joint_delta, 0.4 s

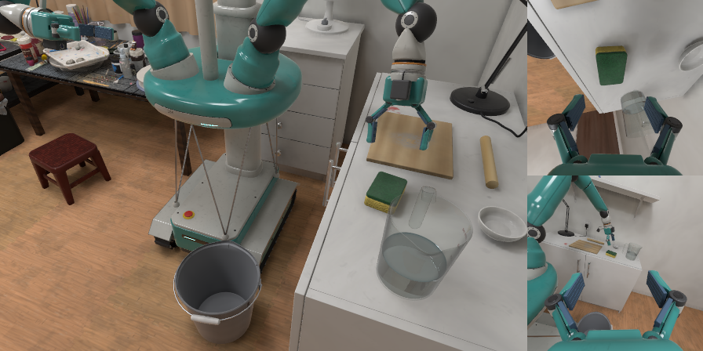R joints 6 25 108 65 82 31, 444 -44 1007, -10 99 -7, 95 11 29, 96. L joints 56 12 98 13 35 99, 378 605 845, 43 9 -90, 17 97 18, 92. Torso joints 408. Camera 1038 576 1254, -72 -29 -63, -37 93 0

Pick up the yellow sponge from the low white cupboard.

L503519507512475484500
